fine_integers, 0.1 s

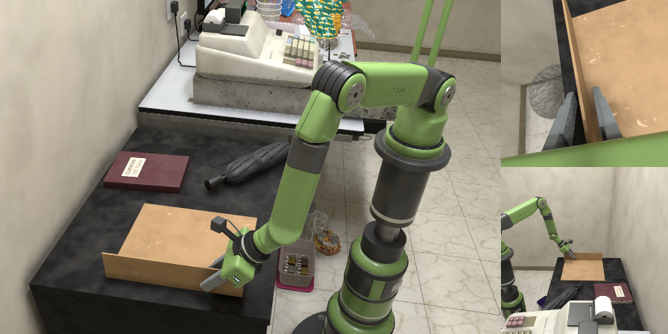R 420 302 34, 64 0 -76, 0 -100 0, 28. Camera 273 907 778, 9 -81 -58, -99 -14 5
42021,30219,3423,-29481,19,-10767,2800

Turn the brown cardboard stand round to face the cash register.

42267,30119,3456,-29714,18,-10123,2800
